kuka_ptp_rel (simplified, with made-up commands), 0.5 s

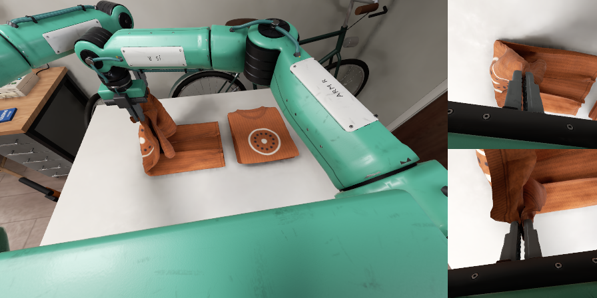R joints 98 -11 -93 69 -82 87 79, 551 211 261, 0 2 -100, 0 -100 -2, 6. L joints 101 28 -103 67 101 -88 -142, 737 219 262, 0 2 -100, 1 -100 -2, 4. Torso joints 669. Base. Head -9 56. Camera 127 -8 648, 55 -9 -83, -15 -99 0

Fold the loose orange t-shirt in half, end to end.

R: PTP_REL {A1 -1.98, A2 3.59, A3 -1.10, A4 3.61, A5 -1.53, A6 -2.81, A7 -0.01}
R: GRIP(4.1)
L: PTP_REL {A1 -1.00, A2 -3.18, A3 -2.17, A4 -1.72, A5 -0.07, A6 1.94, A7 1.17}
L: GRIP(0.0)
